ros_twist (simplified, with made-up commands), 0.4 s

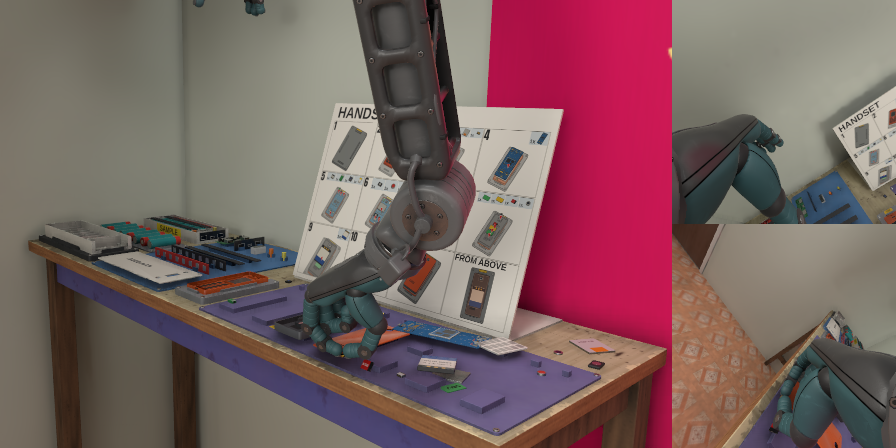R 174 -471 9, 19 9 -98, -26 97 4, 0, tips 17 37 106, 19 52 108, 7 44 63, -10 42 57. L 340 -21 445, 0 0 -100, -100 0 0, 96, tips 15 12 123, 21 -106 124, 4 -106 125, -13 -107 122. Base. Camera -343 -997 296, 68 71 -18, 73 -69 2

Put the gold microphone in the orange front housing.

right_twist: {linear: {x: 0.000, y: 0.000, z: 0.007}, angular: {x: 0.00, y: 0.00, z: 0.00}}
right_gripper: {position: 0.000}
right_thumb: {thumb_x: 0.000, thumb_y: -0.004, thumb_z: 0.003}
right_index: {index_x: 0.000, index_y: 0.007, index_z: 0.003}
right_middle: {middle_x: 0.000, middle_y: 0.002, middle_z: 0.008}
right_ring: {ring_x: 0.000, ring_y: 0.002, ring_z: 0.004}
left_twist: {linear: {x: 0.000, y: 0.000, z: 0.000}, angular: {x: 0.00, y: 0.00, z: 0.00}}
left_gripper: {position: 0.096}
left_thumb: {thumb_x: 0.000, thumb_y: 0.000, thumb_z: 0.000}
left_index: {index_x: 0.000, index_y: 0.000, index_z: 0.000}
left_middle: {middle_x: 0.000, middle_y: 0.000, middle_z: 0.000}
left_ring: {ring_x: 0.000, ring_y: 0.000, ring_z: 0.000}
cmd_vel: {linear: {x: 0.000, y: 0.000}, angular: {z: 0.000}}
